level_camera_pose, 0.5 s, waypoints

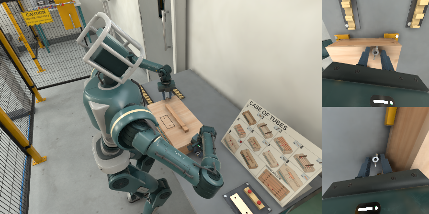R 132 924 650, -14 98 14, -68 -20 71, 30. L -25 831 1046, -1 100 0, 98 1 18, 32. Base. Camera 941, -5 66 75, 100 8 0
R533731413486598514432480571030 L494708511499600500598501518032 B500500500

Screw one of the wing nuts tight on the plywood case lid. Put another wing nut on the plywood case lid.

R533731413485598514432480571009 L494708511499600501598501518008
